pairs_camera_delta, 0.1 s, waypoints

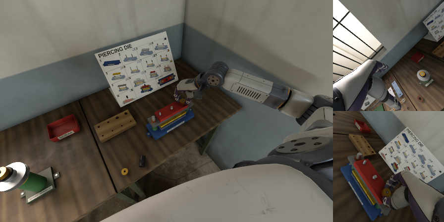R 79 -50 694, -1 59 81, -84 -44 31, 20, tips 14 29 124, 23 65 125, 6 64 125, -10 40 61, -21 40 55. L -595 82 105, 0 60 80, 41 73 -55, 96, tips 15 12 123, 21 -106 124, 4 -106 125, -13 -107 122, -28 -104 102. Base. Head -24 53. Camera 1513, 0 -60 -80

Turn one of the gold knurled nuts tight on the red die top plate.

R: position x=+0 y=-1 z=+1 rotation rx=-0.2 ry=+8.7 rz=+12.0 grip=-15 thumb thumb_x=+2 thumb_y=+13 thumb_z=-3 index index_x=-1 index_y=-6 index_z=-2 middle middle_x=+0 middle_y=-8 middle_z=-3 ring ring_x=+0 ring_y=+0 ring_z=-2 little little_x=+1 little_y=+0 little_z=-1 | L: position x=+0 y=+0 z=+0 | base forward=+0 left=+0 turn_left=+0.0
